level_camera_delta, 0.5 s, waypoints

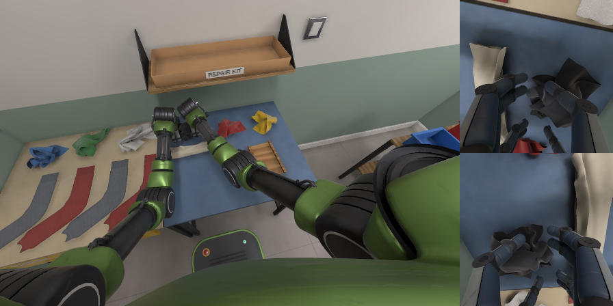R -186 721 594, 0 100 1, 20 1 -98, 35, tips 0 -27 146, 12 25 147, -12 25 146. L -287 723 553, 0 100 1, -30 -1 95, 27, tips 0 23 146, 12 -22 147, -12 -22 146. Base. Camera 1549, 0 85 52, 100 0 0

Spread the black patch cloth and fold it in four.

R495509517496500500501t500500500i500501500m500500500 L502510512497500499501t500500500i500499500m500501500 B500500500
